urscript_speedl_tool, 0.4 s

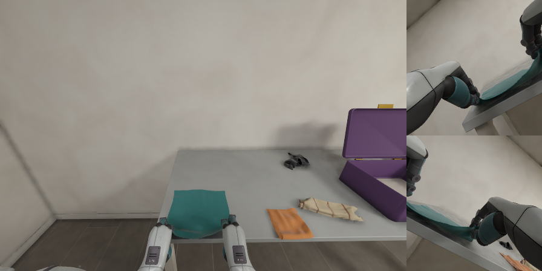R 88 544 358, 0 62 79, 0 -79 62, 0, tips 21 54 150, 31 70 154, 6 68 152. L -127 544 355, -1 62 78, 0 78 -62, 0, tips 20 -48 154, 30 -60 154, 6 -62 155. Base. Head 0 24. Camera 1391, 0 41 91, 100 0 0

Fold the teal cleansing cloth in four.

speedl(in_tool([-0.005, 0.080, -0.018, 0.47, 0.00, 0.00]), a=5) # right
rq_move(255) # right
set_thumb([0.000, 0.000, 0.000]) # right
set_index([0.000, 0.000, 0.000]) # right
set_middle([0.000, 0.000, 0.000]) # right
speedl(in_tool([-0.003, -0.082, -0.013, -0.46, 0.02, 0.01]), a=5) # left
rq_move(255) # left
set_thumb([0.000, 0.000, 0.000]) # left
set_index([0.000, 0.000, 0.000]) # left
set_middle([0.000, 0.000, 0.000]) # left
set_base([0.000, 0.000, 0.000])
set_head([0.00, 0.00])
